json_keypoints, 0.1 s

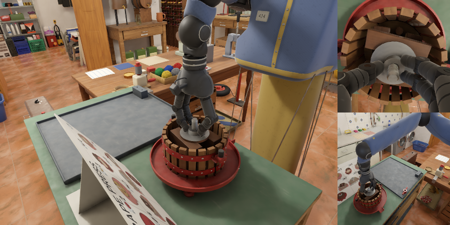R 738 156 164, -1 1 -100, 9 -100 -1, 26, tips 0 -28 176, 15 20 177, -15 22 178. Base. Camera 1109 562 520, -50 -72 -49, -81 59 -4
{"arm": {"points": [739.1, 154.8, 283.5, 735.7, 178.9, 163.8, 739.8, 132.7, 163.3], "thumb": [0.0, -27.5, 176.1], "index": [15.2, 20.4, 177.3], "middle": [-15.2, 22.2, 177.6]}, "base": [0.0, 0.0, 0.000]}

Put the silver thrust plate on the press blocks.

{"arm": {"points": [738.9, 154.7, 283.6, 735.4, 181.3, 163.9, 739.9, 130.0, 163.4], "thumb": [0.0, -30.8, 176.3], "index": [15.2, 23.4, 177.5], "middle": [-15.2, 25.3, 177.8]}}
